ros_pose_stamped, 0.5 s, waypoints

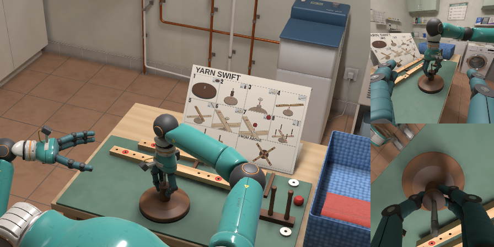R 519 66 78, -1 1 -100, 61 79 0, 18, tips 0 -17 145, 12 18 146, -12 18 146. L 429 267 231, 43 -90 -7, -90 -43 0, 126, tips 0 75 145, 12 -74 147, -12 -74 147. Base. Camera -694 -413 1225, 78 27 -57, 34 -94 2
right_pose: {position: {x: 0.5194, y: 0.0660, z: 0.0783}, orientation: {x: -0.322, y: -0.947, z: -0.002, w: 0.004}}
right_gripper: {position: 0.0184}
right_thumb: {thumb_x: 0.0000, thumb_y: -0.0175, thumb_z: 0.1447}
right_index: {index_x: 0.0115, index_y: 0.0181, index_z: 0.1465}
right_middle: {middle_x: -0.0115, middle_y: 0.0180, middle_z: 0.1459}
left_pose: {position: {x: 0.4291, y: 0.2666, z: 0.2312}, orientation: {x: 0.619, y: -0.390, z: 0.576, w: 0.365}}
left_gripper: {position: 0.1261}
left_thumb: {thumb_x: 0.0000, thumb_y: 0.0752, thumb_z: 0.1454}
left_index: {index_x: 0.0115, index_y: -0.0741, index_z: 0.1465}
left_middle: {middle_x: -0.0115, middle_y: -0.0741, middle_z: 0.1465}
base: {forward: 0.0000, left: 0.0000, turn_left: 0.000}

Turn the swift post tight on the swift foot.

right_pose: {position: {x: 0.5183, y: 0.0679, z: 0.0793}, orientation: {x: -0.762, y: -0.647, z: 0.002, w: 0.006}}
right_gripper: {position: 0.0039}
right_thumb: {thumb_x: 0.0000, thumb_y: 0.0137, thumb_z: 0.1269}
right_index: {index_x: 0.0115, index_y: -0.0088, index_z: 0.1345}
right_middle: {middle_x: -0.0115, middle_y: -0.0069, middle_z: 0.1349}
left_pose: {position: {x: 0.4286, y: 0.2667, z: 0.2311}, orientation: {x: 0.619, y: -0.390, z: 0.576, w: 0.365}}
base: {forward: -0.0001, left: -0.0001, turn_left: 0.000}
